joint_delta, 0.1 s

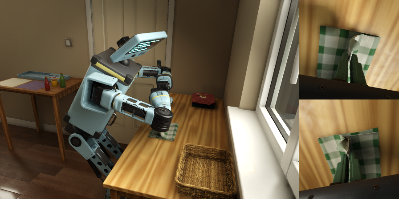R joints 105 20 -88 125 70 -98 21, 362 -35 858, 14 -1 -99, -98 13 -15, 5. L joints 110 37 -92 131 72 -88 -5, 385 115 858, 14 -3 -99, 98 -15 14, 6. Torso joints 387. Base. Camera 427 -1261 1508, -10 92 -37, 99 12 3

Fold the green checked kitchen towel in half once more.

R489489481510475496523495 L495500476518468507522501
